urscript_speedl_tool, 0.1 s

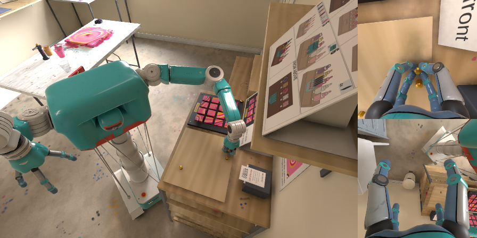R -421 513 237, 0 100 1, 83 -1 56, 126, tips 0 -73 123, 72 0 123, 0 72 123, -72 0 123. L 244 905 521, 0 100 1, 94 -1 34, 12, tips 0 13 123, 11 0 123, 0 -13 123, -14 0 123. Base. Camera 1781, -3 76 64, 100 4 0

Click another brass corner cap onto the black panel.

speedl(in_tool([0.000, 0.000, 0.000, 0.00, 0.00, 0.00]), a=5) # right
rq_move(0) # right
set_thumb([0.000, 0.000, 0.000]) # right
set_index([0.000, 0.000, 0.000]) # right
set_middle([0.000, 0.000, 0.000]) # right
set_ring([0.000, 0.000, 0.000]) # right
speedl(in_tool([-0.003, 0.001, -0.023, 0.00, 0.00, 0.00]), a=5) # left
rq_move(254) # left
set_thumb([0.000, 0.000, 0.000]) # left
set_index([0.000, 0.000, 0.000]) # left
set_middle([0.000, 0.000, 0.000]) # left
set_ring([0.000, 0.000, 0.000]) # left
set_base([0.000, 0.000, 0.00])
